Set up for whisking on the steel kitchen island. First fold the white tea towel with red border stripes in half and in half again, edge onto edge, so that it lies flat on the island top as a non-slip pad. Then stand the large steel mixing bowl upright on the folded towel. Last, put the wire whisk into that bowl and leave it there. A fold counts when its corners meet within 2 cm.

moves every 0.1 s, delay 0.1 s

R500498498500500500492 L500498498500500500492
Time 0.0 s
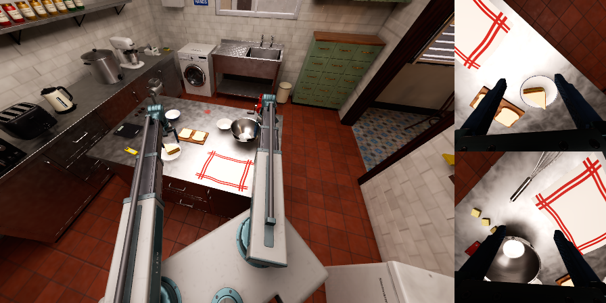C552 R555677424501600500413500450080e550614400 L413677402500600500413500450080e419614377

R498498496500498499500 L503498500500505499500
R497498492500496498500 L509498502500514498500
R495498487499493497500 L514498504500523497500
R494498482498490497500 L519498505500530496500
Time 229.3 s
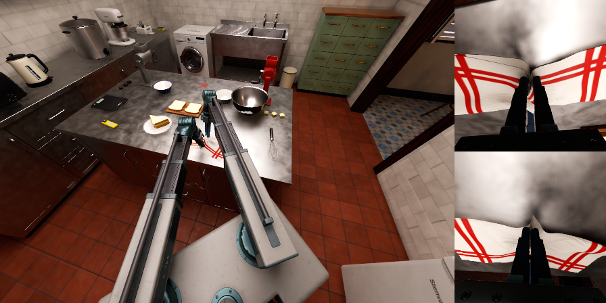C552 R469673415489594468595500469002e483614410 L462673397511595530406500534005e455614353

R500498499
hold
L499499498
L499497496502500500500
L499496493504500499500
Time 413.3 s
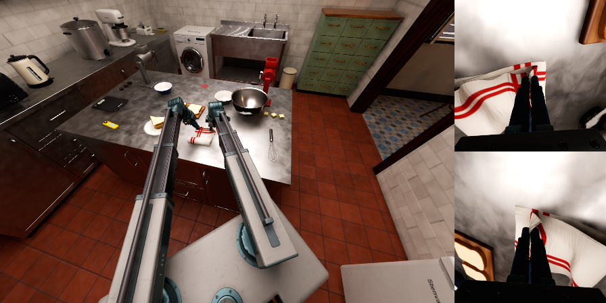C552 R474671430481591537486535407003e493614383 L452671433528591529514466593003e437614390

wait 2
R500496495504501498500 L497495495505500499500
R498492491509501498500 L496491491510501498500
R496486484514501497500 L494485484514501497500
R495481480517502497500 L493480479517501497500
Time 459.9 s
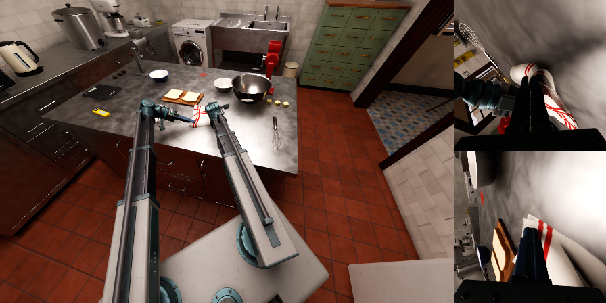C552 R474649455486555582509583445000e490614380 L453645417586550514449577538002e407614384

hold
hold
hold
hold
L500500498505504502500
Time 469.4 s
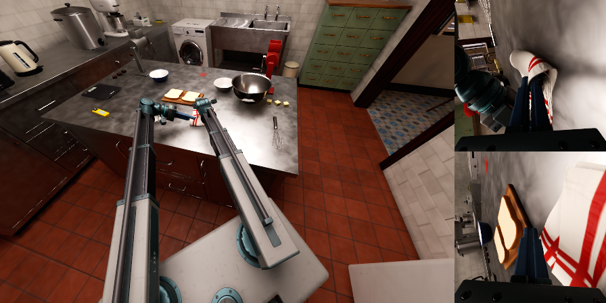C552 R452647463472552581517585451000e479614389 L453643420588545515455589492002e405614387

hold
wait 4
R500498500500493500500 L499496502
R500498501500486500500 L499494505501499498500
R500499502500483500500 L500491507501499497500
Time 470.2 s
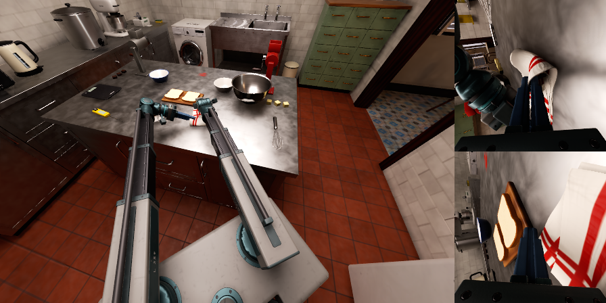C552 R452647463464553577522585452000e483614392 L452642422588544515456590493002e405614388

R500500502499483500500 L500489507501500496500
R500501501499484499500 L500489508501500495500
R500501500499486499500 L501489509501500495500
R499501500499487499500 L501490507501500496500
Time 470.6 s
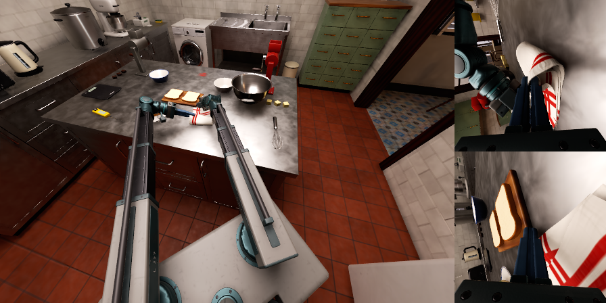C552 R452649464448555566534584457000e491614399 L452639426591539516462592494002e403614391

R500502500499488499500 L500491505500500496500
R500501499499493499500 L500494502500500498500
hold
hold
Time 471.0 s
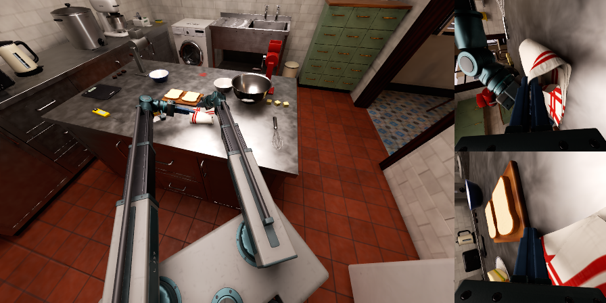C552 R452649464442556559539583460000e494614403 L453637427592536516465593494002e403614393

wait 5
R498499497
R498500495499500499500
R498500494
R499500493
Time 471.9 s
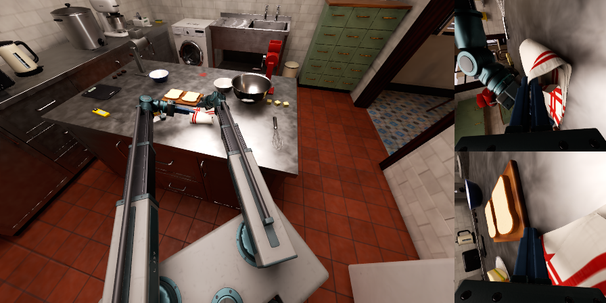C552 R452650464442557559540582460000e494614402 L453637427592536516465593494002e403614393

R499499493
R499499491
R500499491
R500499492
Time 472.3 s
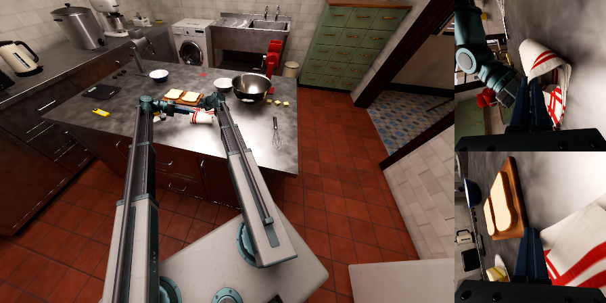C552 R451650461442557559540582460000e493614400 L453637427592536516465593494002e403614393

R500499494
R500499495
hold
hold
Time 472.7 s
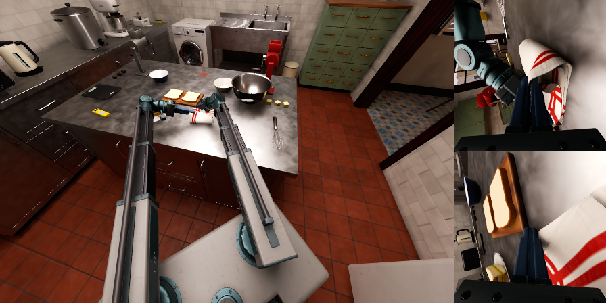C552 R451650460442557559540582460000e493614399 L453637427592536516465593494002e403614393

hold
R501498498500500500500 L500497498
R501496497501500501500
R501496496
R501497495
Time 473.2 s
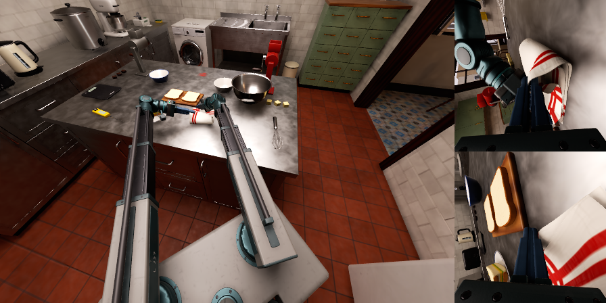C552 R452649459442556559539583460000e494614397 L453637427592536516465593494002e403614393

R501499496
R501500497499500499500
R500501498
R500500499499500499500 L500498499
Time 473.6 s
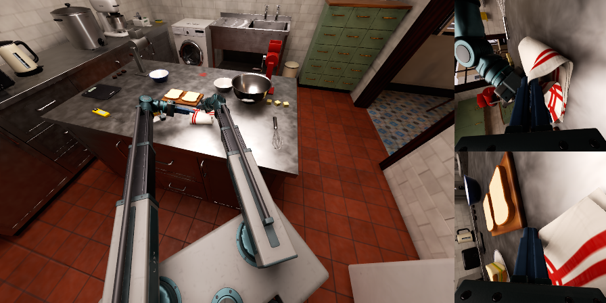C552 R452650458442557559540582460000e494614397 L453637427592536516465593494002e403614393

R500500499 L500501496500501501500
L499505493501501503500
L499508489503501505500
L499510487503502506500
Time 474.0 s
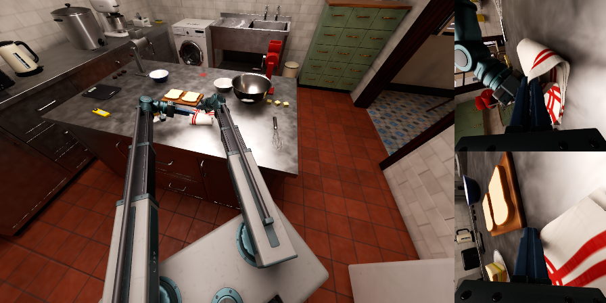C552 R452650458442557558540582459000e494614397 L452639424591539515461592496002e403614391

L500510486504503507500
L500511486505503507500
L499509487505503506500
L499507489505503505500
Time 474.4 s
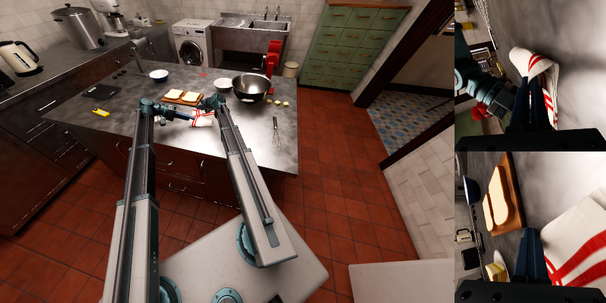C552 R452650458442557559540582459000e494614397 L452644419587547514452588504002e405614386

L500506491504502504500
L500504493502502503500
L500501497501501502500
L500499499
